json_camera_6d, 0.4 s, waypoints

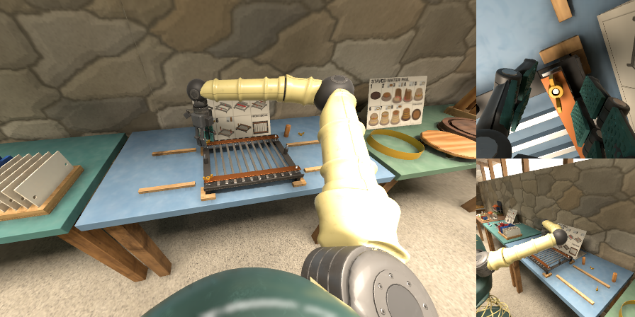R -156 -89 771, 0 76 65, 50 -56 66, 50. Base. Head -31 41. Camera 521, 0 -76 -65
{"arm": {"position": [-0.156, -0.089, 0.771], "rotation": [-0.868, -0.321, 0.379, 0.497, -0.563, 0.660], "gripper": 0.050}, "base": [0.000, 0.000, 0.000], "head": [-0.543, 0.708]}

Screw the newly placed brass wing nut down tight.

{"arm": {"position": [-0.157, -0.089, 0.771], "rotation": [-0.865, -0.324, 0.383, 0.502, -0.560, 0.659], "gripper": 0.007}, "base": [0.000, 0.000, 0.000], "head": [-0.543, 0.708]}
